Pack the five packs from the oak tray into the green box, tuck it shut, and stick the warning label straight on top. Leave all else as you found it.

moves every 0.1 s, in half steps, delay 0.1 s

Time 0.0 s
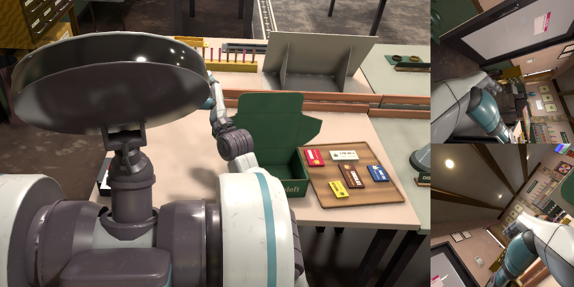C540 R481651497409489539541464584119t521486652i530630654m506630655e559739373 L327668423547487588581465452119t521513652i530370654m506370654e378728281

hold
R500494500 L500494500
R500482500e488488500 L500482500e492478491
R500464500e484472499 L500466500e490460488
R500446498502500500500e482460499 L500452500502500500500e488448488
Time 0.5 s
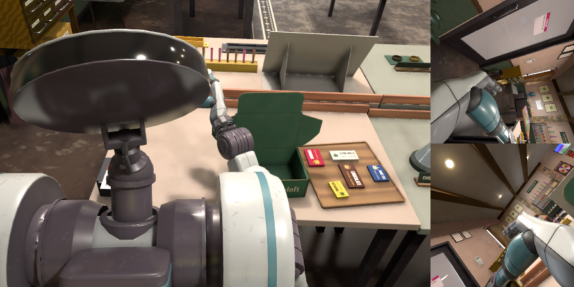C540 R481647497409488539541463584119t521486652i530630654m506630655e557737373 L328664424547487587581466452119t521513652i530370654m506370654e376724280

R500440498e480458503 L500442500e484448493
R500442500e480456503 L500442500e485450497
R500448500e488454500 L500448500e492454499
R500452500e491454497 L500454500e496456499
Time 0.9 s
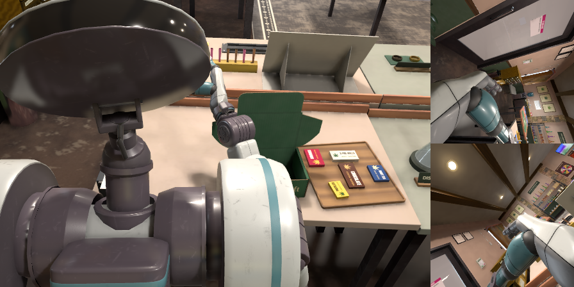C540 R481635497409489539540463584119t521486652i530630654m506630655e554728374 L327653423547486587580466452119t521513652i530370654m506370654e374714279

R502454500e493452497 L500454500e498458500
R500454500e495452495 L500456500e498458500
R500456500e495452493 L500456500e500458500
R500458500e494450491 L500458500e500456498
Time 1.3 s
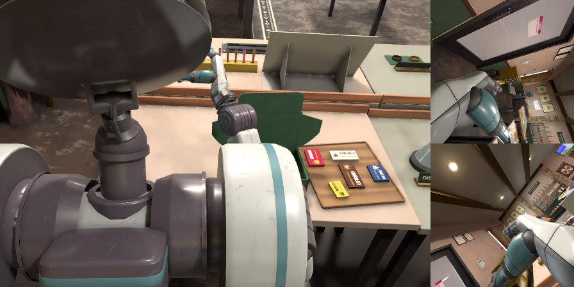C540 R481626497409488539540463584119t521486652i530630654m506630655e552718373 L328644423547486587581466452119t521513652i530370654m506370654e373706279

R500468502e497450484 L500464500e504458497
Re502454479 L500478500498500500500e509462494
R500500500498500500500 L500494500e507476493
R500508502 L500504500
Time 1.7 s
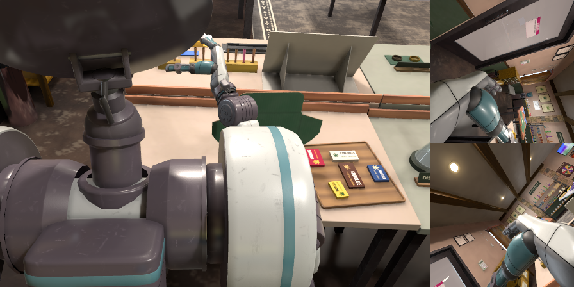C540 R482622497409489539540463584119t521486652i530630654m506630655e552709369 L328639423547486587581466452119t521513652i530370654m506370654e374698278

hold
hold
hold
hold
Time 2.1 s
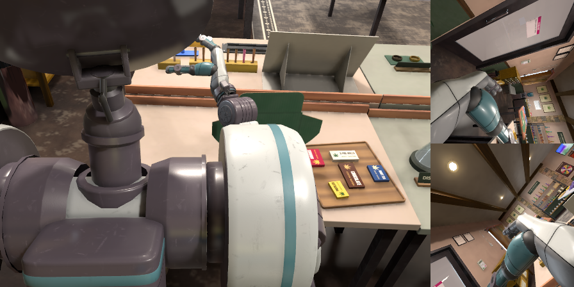C540 R481622497409489539540464584119t521486652i530630654m506630655e552710369 L327639424547487587581465452119t521513652i530370654m506370654e374698278

B500499500
B499497500
B497493499
B496489499
R504498497 B495485499
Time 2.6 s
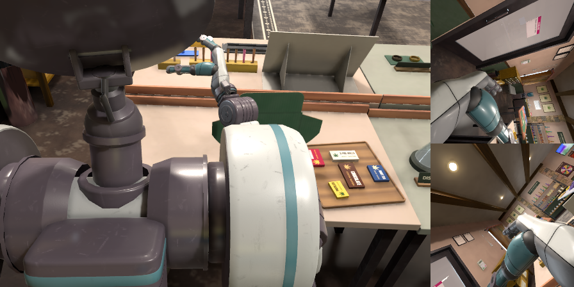C540 R483622497409489539541464584119t521486652i530630654m506630655e555710368 L329640423547487587580465452119t521513652i530370654m506370654e376698277

B494482499
B492478498
B491475497
B490472497
